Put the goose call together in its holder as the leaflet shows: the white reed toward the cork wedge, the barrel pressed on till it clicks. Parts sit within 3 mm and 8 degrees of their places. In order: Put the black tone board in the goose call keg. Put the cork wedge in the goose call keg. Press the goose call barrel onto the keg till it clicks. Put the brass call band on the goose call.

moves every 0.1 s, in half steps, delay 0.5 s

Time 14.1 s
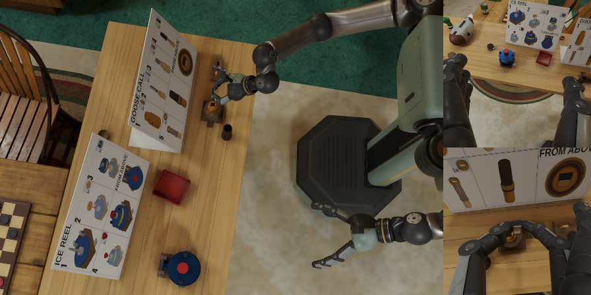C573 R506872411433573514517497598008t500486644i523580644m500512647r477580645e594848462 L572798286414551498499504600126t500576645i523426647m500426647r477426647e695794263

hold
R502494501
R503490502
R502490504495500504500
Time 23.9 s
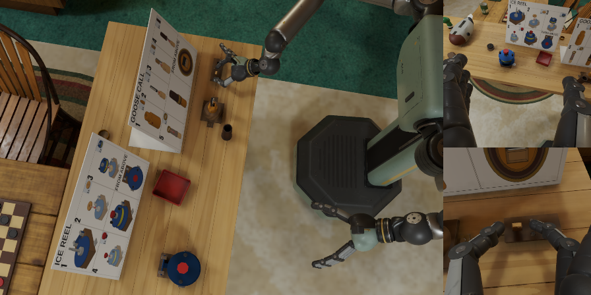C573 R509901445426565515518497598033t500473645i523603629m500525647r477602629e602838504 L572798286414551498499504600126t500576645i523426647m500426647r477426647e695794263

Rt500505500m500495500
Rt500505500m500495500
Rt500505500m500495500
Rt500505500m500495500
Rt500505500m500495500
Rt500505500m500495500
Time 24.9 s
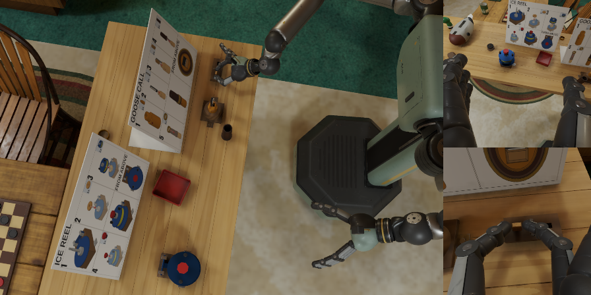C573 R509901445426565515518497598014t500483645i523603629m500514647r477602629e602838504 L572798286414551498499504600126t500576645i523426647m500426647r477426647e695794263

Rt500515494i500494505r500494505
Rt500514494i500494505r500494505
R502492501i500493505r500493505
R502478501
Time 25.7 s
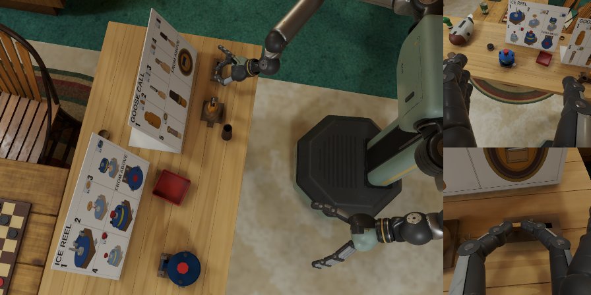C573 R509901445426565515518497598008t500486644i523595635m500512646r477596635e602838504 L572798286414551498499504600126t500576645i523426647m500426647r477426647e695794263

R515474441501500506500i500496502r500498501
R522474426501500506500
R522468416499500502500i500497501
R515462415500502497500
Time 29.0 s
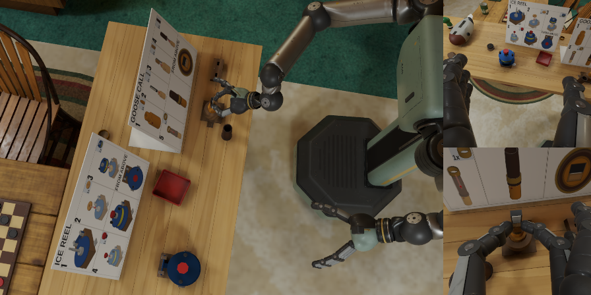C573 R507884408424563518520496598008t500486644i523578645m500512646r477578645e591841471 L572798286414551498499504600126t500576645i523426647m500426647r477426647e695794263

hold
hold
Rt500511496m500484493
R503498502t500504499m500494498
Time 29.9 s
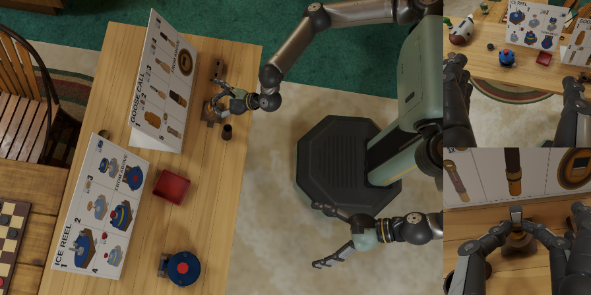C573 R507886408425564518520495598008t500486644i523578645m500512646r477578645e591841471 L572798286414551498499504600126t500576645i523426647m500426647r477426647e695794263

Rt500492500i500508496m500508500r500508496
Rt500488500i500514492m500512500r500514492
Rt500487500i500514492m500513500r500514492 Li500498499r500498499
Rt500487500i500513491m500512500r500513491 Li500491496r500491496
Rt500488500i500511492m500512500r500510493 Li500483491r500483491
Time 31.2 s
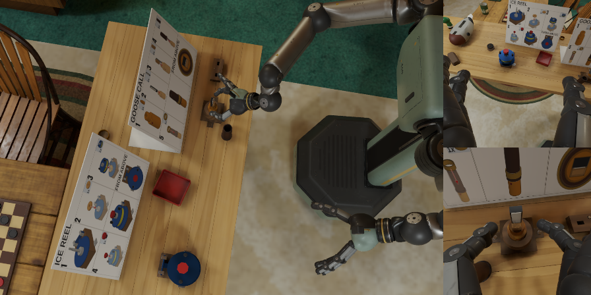C573 R507886408425564518520495598058t500461645i523601631m500537646r477598632e591841471 L572798286414551498499504600126t500576645i523407636m500426647r477407636e695794263

R542484492499498502500 L469528524505510496500t500490500m500510500
R550476491499498504500 L450544535508514493500t500489500m500510500
R539458495498494509500 L439554547510518490500t500490500m500511500
R514436498498490516500 L435562556510520490500t500492500m500511500
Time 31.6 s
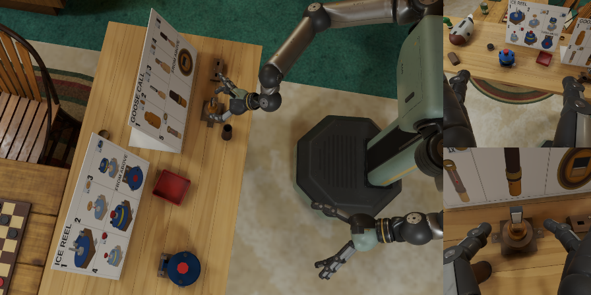C573 R507886408425564518520495598074t500454645i523603629m500545646r477602630e591841471 L572798286414551498499504600126t500576645i523399631m500426647r477399631e695794263

R486418505496484522500 L440564562509518492500t500494500m500511500
R470406510495478524500e467400573 L445564569507516490500t500495500m500511500
R460398512495474519500e470384575 L451566573506516492500t500494499m500511500
R454398510495470514500e482386572 L458564578505514494500t500493499m500511500
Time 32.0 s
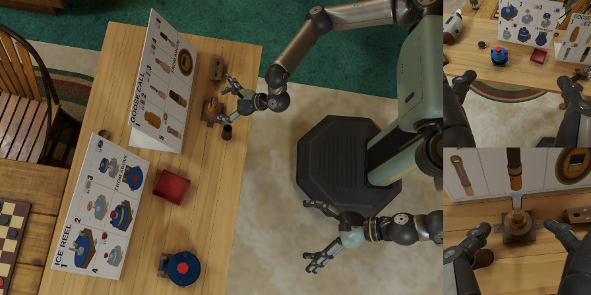C573 R515883406424563517519496598075t500453645i523603629m500545646r477603629e594848471 L565804291416554505506500600112t500566645i523399631m500436647r477399631e689793260

R456396509496472509500 L466562580502512494500t500492499m500511500
R460396512499478504500 L473562585502510494500t500491500m500505500
R465392513502484501500 L477564589501508496500t500491500m500505500
R467392513502488497500 L480562588498508496500t500491500
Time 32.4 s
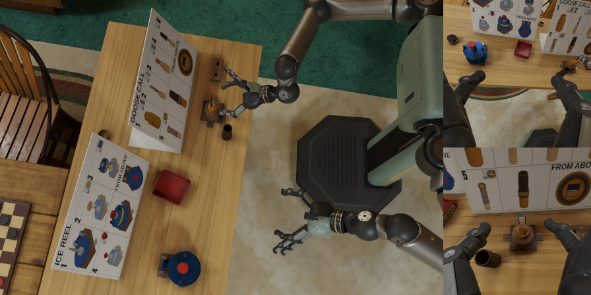C573 R513866406414551506507501600075t500453645i523603629m500545646r477603629e591837481 L551819304422559521520491598092t500558646i523399631m500449647r477399631e671794256

R472394514504492495500 L482562592498508496500t500491500
R479404511505498494500 L482562592496506495500t500499500i500499499m500507499r500499499
R486420509505500494500 L481564591495504496500t500488499i500501501m500523495r500501501e399538536
R491444508 L480564588492504497500t500498500i500498498m500499500r500498498
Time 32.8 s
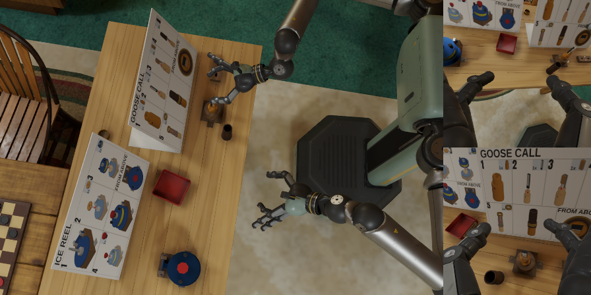C573 R503845408412545488488502599075t500453645i523603629m500545646r477603629e589817493 L543833322428563530528488595072t500551645i523399631m500461647r477399631e654798256

R495470506503500500500 L481564587492504497500t500497500
R499488504 L480566588491504496500
R503494502500500500500 L479568587488502496500
L480568585487502497500m500498500
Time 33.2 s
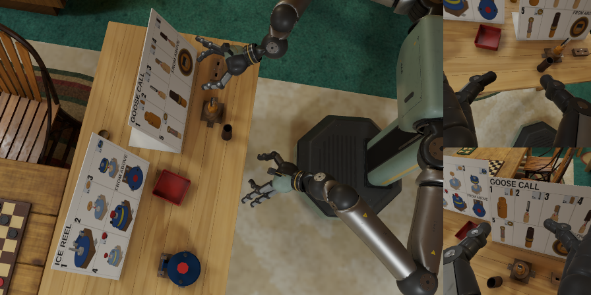C573 R496823410414548484482500598075t500453645i523603629m500545646r477603629e586805491 L539848341432566533533488594061t500542645i523399631m500464647r477399631e634806260

R503498502 L481566581487502497500
L480562575488502496500
L485552562490500497500
L490534543493500500500
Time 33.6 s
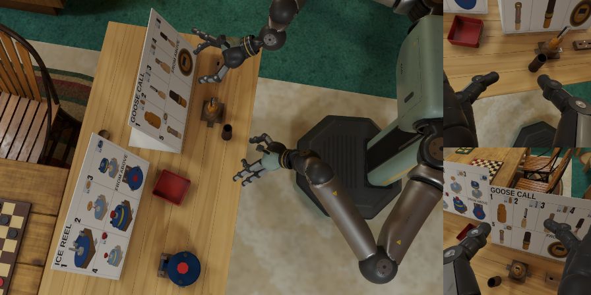C573 R494815411415550485482498598075t500453645i523603629m500545646r477603629e585799488 L534863360435570531536492593056t500538645i523399631m500465647r477399631e613815271

L496516522
L501504508
hold
hold
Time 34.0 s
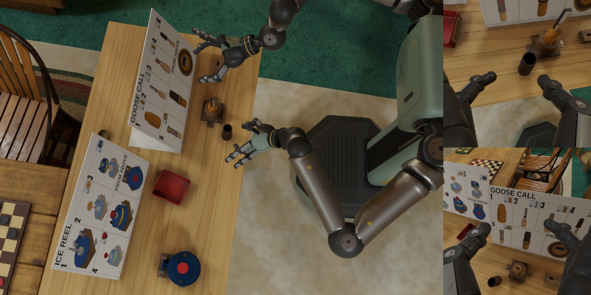C573 R494815411415550485482498598075t500453645i523603629m500545646r477603629e585799488 L529878377438574525538500593058t500538645i523399631m500463647r477399631e597823287

L502498501
hold
hold
L504496501
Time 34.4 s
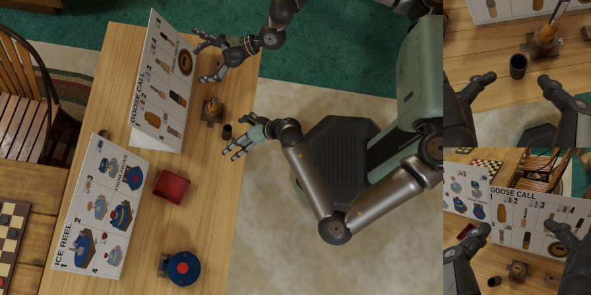C573 R495815411415550485482498598075t500453645i523603629m500545646r477603629e585799488 L527883383438575523538503593058t500538645i523399631m500463647r477399631e593826294

hold
hold
hold
L496514505498500499500
L490534507
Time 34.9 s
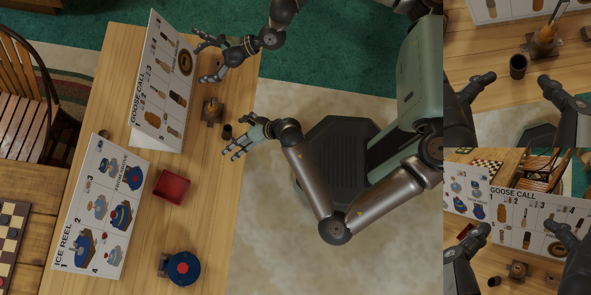C573 R494815411415550485482498598075t500453645i523603629m500545646r477603629e585799488 L527883383438575523538503593058t500538645i523399631m500463647r477399631e593826294

L484556511
L479572511
L479572511
L483564509e495512516
L487546507e491500516
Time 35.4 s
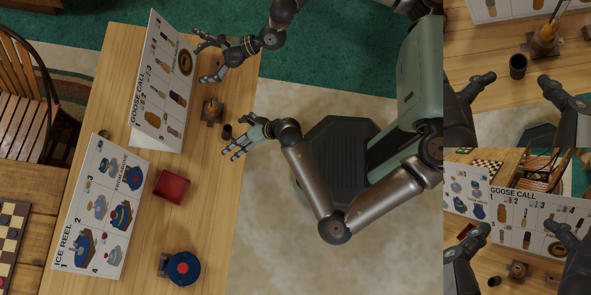C573 R495815411415550485482498598075t500453645i523603629m500545646r477603629e585799488 L527885384439576523538503593058t500538645i523399631m500463647r477399631e592827294

L491528506e490496513
L498512503
L500502500
hold
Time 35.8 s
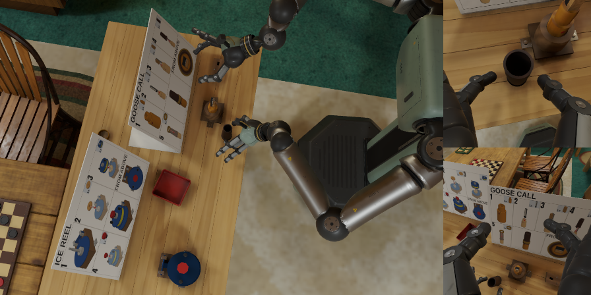C573 R494815411415550485482498598075t500453645i523603629m500545646r477603629e585799488 L522900386439576522538503593058t500538645i523399631m500463647r477399631e593833297

hold
Lt500498500i500498498m500502500r500498498
Lt500495500m500505500
hold
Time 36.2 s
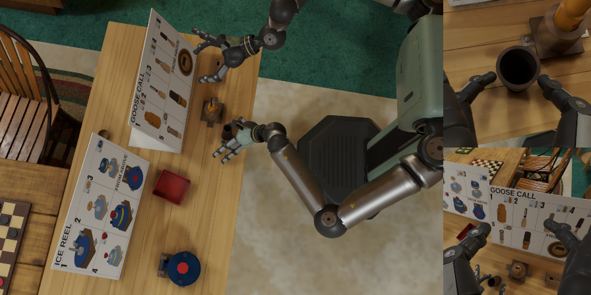C573 R495815411415550485482498598075t500453645i523603629m500545646r477603629e585799488 L520906387439576523538503593058t500538645i523399631m500463647r477399631e591832299

Lt500495500m500505500
Lt500495500m500505500
Lt500495500m500505500
Lt500495500m500505500
Lt500495500m500505500
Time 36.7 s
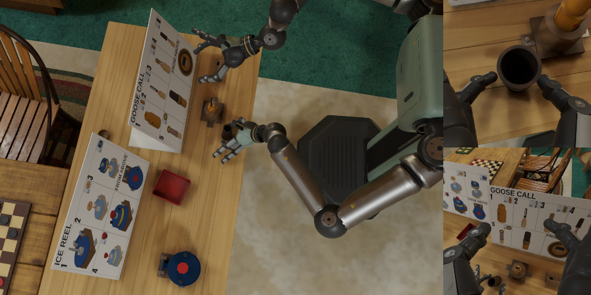C573 R495815411415550485482498598075t500453645i523603629m500545646r477603629e585799488 L520906387439576523538503593053t500536645i523400631m500466647r477400631e591832299

Lt500495500m500505500
Lt500494500m500505500
Lt500494500m500505500
Lt500494500m500505500
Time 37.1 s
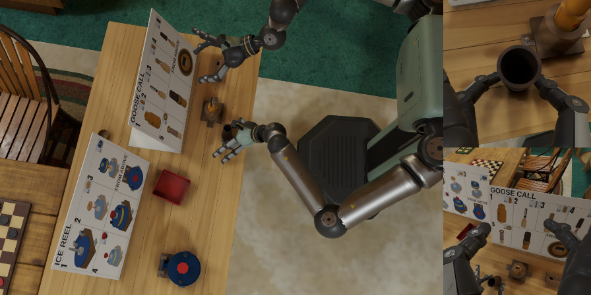C573 R495815411415550485482498598075t500453645i523603629m500545646r477603629e585799488 L520906387439576523538503593043t500531645i523400632m500471647r477400632e591832299

Lt500488496i500499499m500518494r500499499
Lt500477490i500502501m500536482r500502501
L502496501t500468483i500505504m500547470r500505504
L502484501t500469484i500506505r500506505
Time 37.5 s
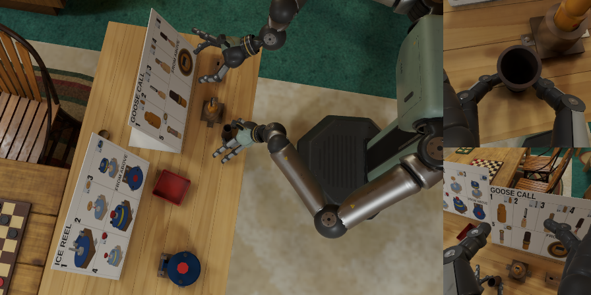C573 R495815411415550485482498598075t500453645i523603629m500545646r477603629e585799488 L520906387439576523538503593033t500526645i523400632m500476647r477400632e591832299

L503468502t500469484i500505504m500547470r500505504
L502446504t500470485i500503502m500548470r500503502
L497430508i500503502r500503502
L491416516
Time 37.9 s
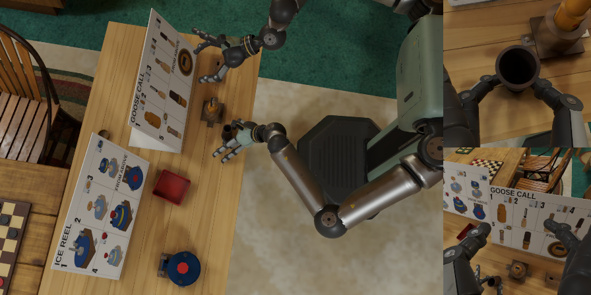C573 R495815411415550485482498598075t500453645i523603629m500545646r477603629e585799488 L520906386439576523538503593028t500523645i523403634m500478647r477403634e591832299

L489414524i500502501m500547471r500502501
L484410531
L480412535i500503502m500548470r500503502
L474422543i500504502r500504502
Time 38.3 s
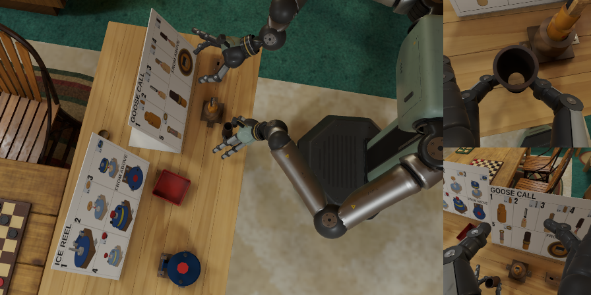C573 R495815411415550485482498598075t500453645i523603629m500545646r477603629e585799488 L520897387438575523538503593027t500522644i523409639m500477646r477409639e591830299

L471444551
L469470554
L469494554i500503501r500503501
L476504542i500504502r500504502
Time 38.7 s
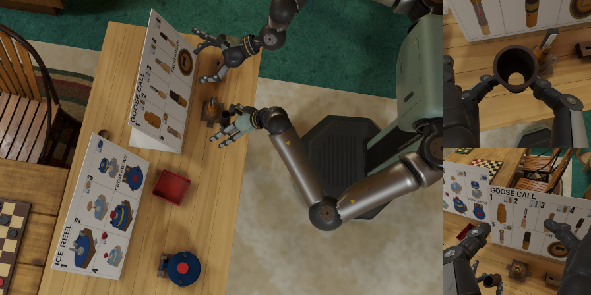C573 R494815411415550485482498598075t500453645i523603629m500545646r477603629e585799488 L516879392438575523538503593027t500522644i523412640m500477646r477412640e586822303

L485504526
L496500512i500504502r500504502
L500498503
hold
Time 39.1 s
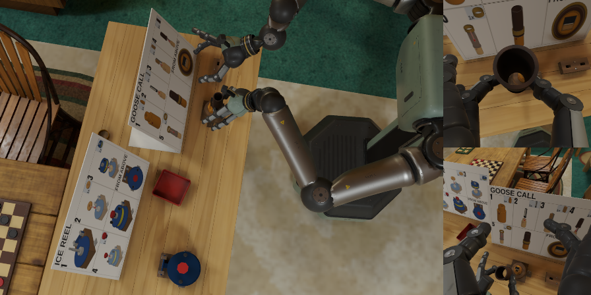C573 R495815411415550485482498598075t500453645i523603629m500545646r477603629e585799488 L509869403439576523538503593027t500522644i523416642m500477646r477416642e579816315

hold
L504504505499498502500
L504512511498498503500
L504518508
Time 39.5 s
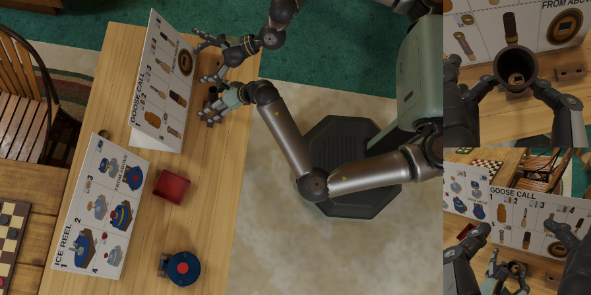C573 R495815411415550485482498598075t500453645i523603629m500545646r477603629e585799488 L506870408439576522538503593027t500522644i523420644m500477646r477420644e577816322

L503520502
L504528498
L504534498
L503536500
L503532500
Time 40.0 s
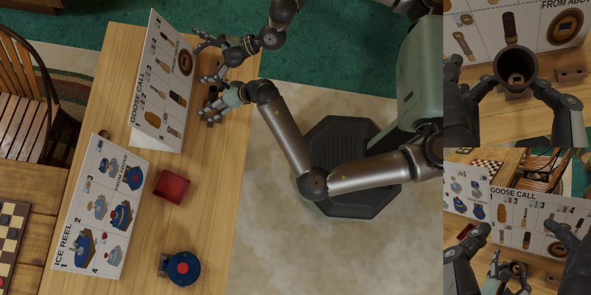C573 R495815411415550485482498598075t500453645i523603629m500545646r477603629e585799488 L506872410438575521537504593027t500522644i523421645m500477646r477421645e577816324

L503524500
L503518500
L503512500
L503508500499500502500
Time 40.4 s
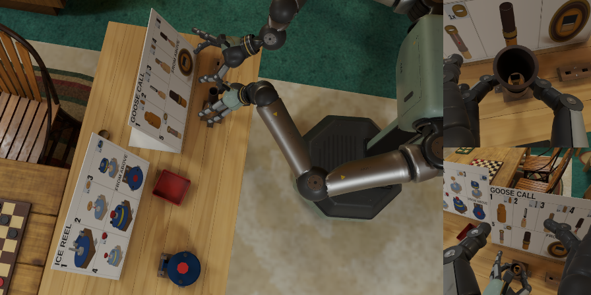C573 R495815411415550485482498598075t500453645i523603629m500545646r477603629e585799488 L506878410437575521537505593027t500522644i523421645m500477646r477421645e577819324

L501506498
L503504500
L503502500
hold
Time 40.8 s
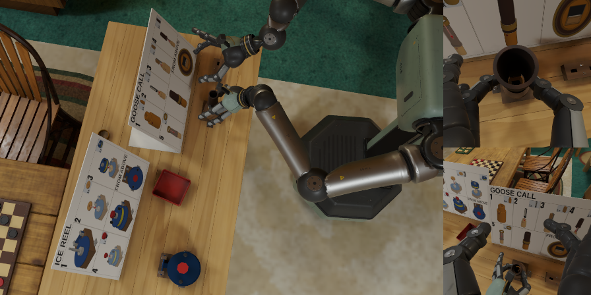C573 R495815411415550485482498598075t500453645i523603629m500545646r477603629e585799488 L506884410437575521537505593027t500522644i523421645m500477646r477421645e578822323

hold
hold
L503504500
L503512500
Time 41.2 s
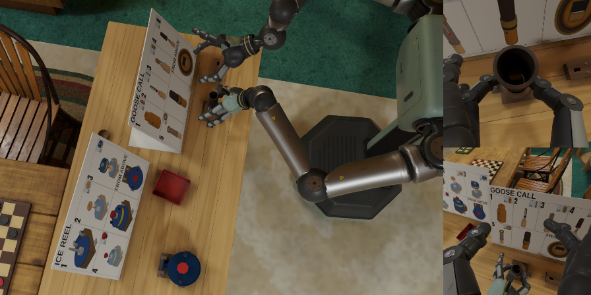C573 R495815411415550485482498598075t500453645i523603629m500545646r477603629e585799488 L506886410437575521537505593027t500522644i523421645m500477646r477421645e578823324

L500516500
L502518501
L503522500
L502522501
L500524500
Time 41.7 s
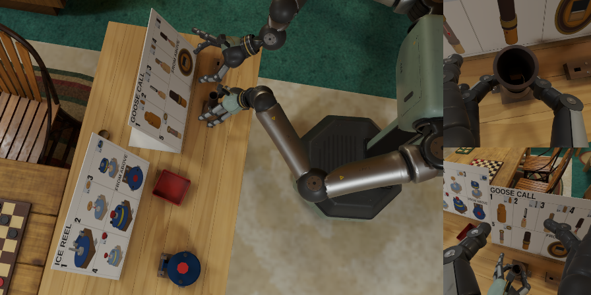C573 R495815411415550485482498598075t500453645i523603629m500545646r477603629e585799488 L506887410437575521537505593027t500522644i523421645m500477646r477421645e578823324

L500528500
L500530500
L500524500
L502518501
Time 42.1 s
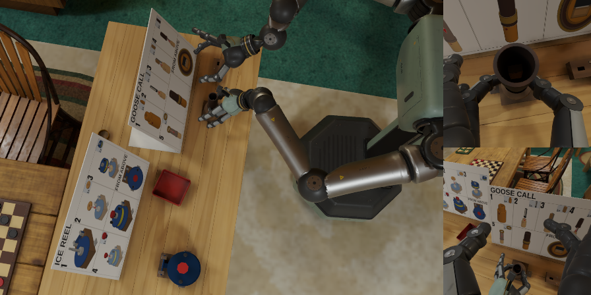C573 R495815411415550485482498598075t500453645i523603629m500545646r477603629e585799488 L506890410437574521537505593027t500522644i523421645m500477646r477421645e579824324

Lt500471487i500501500m500548470r500501500
hold
hold
L501508498t500485495m500528489
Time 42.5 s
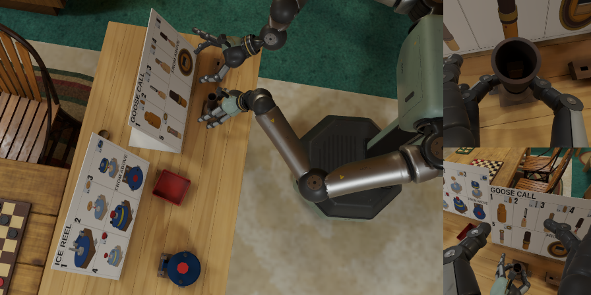C573 R495815411415550485482498598075t500453645i523603629m500545646r477603629e585799488 L506893410436574521536505593027t500521644i523421645m500477646r477421645e579826324

L501500498t500500499i500499500m500501500r500499500
Lt500501500m500500501
L502500501m500499500
hold
Lt500501500m500500499
